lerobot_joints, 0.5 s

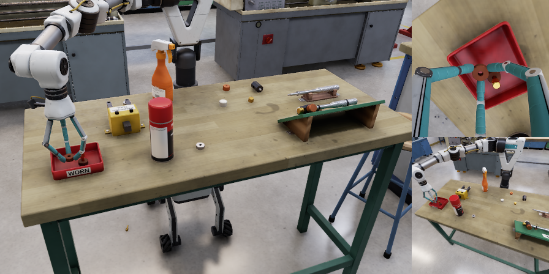R joints 92 45 -115 23 -68 82 35, 658 -568 1037, 0 0 -100, -53 85 0, 25, tips 0 -19 199, 17 10 199, -16 10 199. Torso joints 481. Base. Camera 1678 -504 1714, -79 29 -54, 33 94 3
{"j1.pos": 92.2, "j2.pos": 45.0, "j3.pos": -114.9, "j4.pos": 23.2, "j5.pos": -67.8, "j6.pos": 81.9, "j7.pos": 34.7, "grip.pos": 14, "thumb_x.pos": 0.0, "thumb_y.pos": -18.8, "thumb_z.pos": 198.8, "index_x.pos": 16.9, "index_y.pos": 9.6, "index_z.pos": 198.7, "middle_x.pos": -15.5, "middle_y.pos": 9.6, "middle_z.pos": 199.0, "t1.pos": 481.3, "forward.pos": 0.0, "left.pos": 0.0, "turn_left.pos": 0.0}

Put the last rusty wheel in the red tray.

{"j1.pos": 89.2, "j2.pos": 44.8, "j3.pos": -114.2, "j4.pos": 22.7, "j5.pos": -67.2, "j6.pos": 79.6, "j7.pos": 34.3, "grip.pos": 6, "thumb_x.pos": 0.0, "thumb_y.pos": -8.8, "thumb_z.pos": 196.4, "index_x.pos": 4.7, "index_y.pos": 1.2, "index_z.pos": 193.9, "middle_x.pos": -3.5, "middle_y.pos": 2.1, "middle_z.pos": 194.6, "t1.pos": 481.3, "forward.pos": 0.0, "left.pos": 0.0, "turn_left.pos": 0.0}
